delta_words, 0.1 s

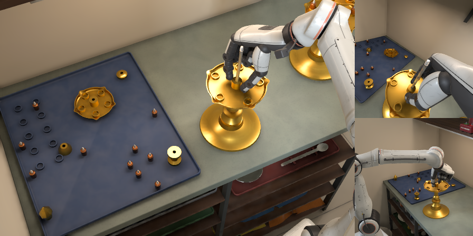R 149 967 792, -23 96 -18, -67 -2 74, 16, tips 23 39 177, 23 90 178, 9 63 90, -14 60 81, -31 59 74. Base. Camera 1182, 0 82 57, 100 1 0

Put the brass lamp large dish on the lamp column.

R right 0 open 6t500497500i499507500m500499508r500497506l502497507 B500500500
